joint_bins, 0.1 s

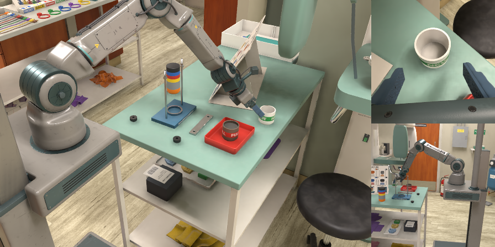R joints 12 62 -21 87 -31 -5 57, 687 -338 74, 49 -41 -77, -64 -76 0, 84. Torso joints 605. Base. Camera -455 -750 820, 69 44 -57, 54 -84 0

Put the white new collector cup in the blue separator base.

132 132 131 121 127 131 127 195 128 128 128 128
